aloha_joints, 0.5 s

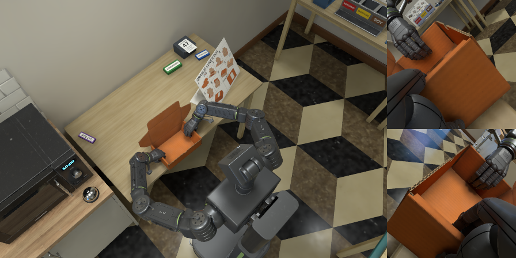R joints 52 41 -61 76 95 -68 -66, 533 -177 826, 0 -1 -100, 5 100 -1, 16, tips 14 25 104, 17 53 104, 3 54 103, -11 53 101, -23 52 91. L joints 61 25 -80 59 117 -58 -81, 549 58 802, 0 -16 -99, 9 98 -16, 5, tips 13 -32 103, 17 -49 104, 3 -49 104, -11 -49 102, -23 -53 91. Torso joints 721. Base. Camera -106 399 2437, 36 -33 -87, -70 -71 -2
[1.073, 0.444, -1.398, 1.038, 2.035, -1.013, -1.416, 0.06, 0.013, -0.032, 0.103, 0.017, -0.049, 0.104, 0.003, -0.049, 0.104, -0.011, -0.049, 0.102, -0.023, -0.053, 0.091, 0.910, 0.712, -1.062, 1.330, 1.664, -1.181, -1.151, 0.19, 0.014, 0.025, 0.104, 0.017, 0.053, 0.104, 0.003, 0.054, 0.103, -0.011, 0.053, 0.101, -0.023, 0.052, 0.091, 0.721, 0.000, 0.000, 0.000]

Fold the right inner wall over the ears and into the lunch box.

[1.056, 0.431, -1.394, 1.004, 2.045, -1.016, -1.436, 0.01, 0.015, -0.047, 0.097, 0.017, -0.045, 0.102, 0.003, -0.047, 0.103, -0.011, -0.048, 0.102, -0.023, -0.052, 0.091, 0.802, 0.715, -0.917, 1.222, 1.902, -1.193, -1.406, 0.00, 0.019, 0.063, 0.081, 0.017, 0.029, 0.093, 0.004, 0.045, 0.100, -0.010, 0.052, 0.101, -0.023, 0.051, 0.091, 0.720, 0.000, 0.000, 0.000]
